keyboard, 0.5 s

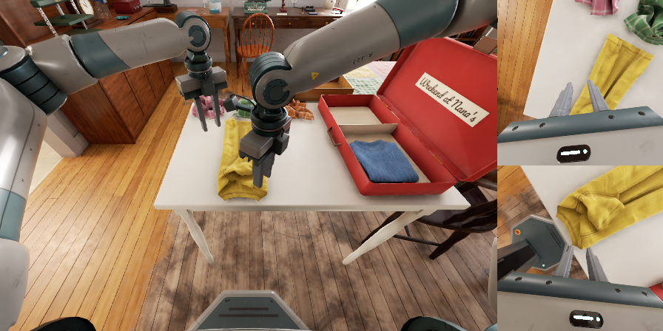R 37 394 309, -1 100 1, 59 -1 81, 31. L -125 374 518, 2 100 1, 84 -2 53, 37. Base. Head 0 48. Camera 477, 0 75 67, 100 0 0

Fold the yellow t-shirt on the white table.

R> d9 f4 s3 i3 q19 j2 z3 L> d3 f5 s85 i1 q11 l3
